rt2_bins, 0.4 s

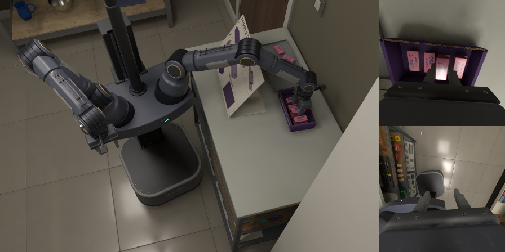R 317 -226 282, 0 0 -100, 0 -100 0, 60. L 401 655 48, 0 1 -100, 96 -28 -1, 29. Base. Camera 1081 -146 1545, -48 17 -86, 43 90 -6

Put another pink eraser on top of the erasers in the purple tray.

0 128 128 128 128 128 128 117 130 127 120 128 129 128 154 128 128 128
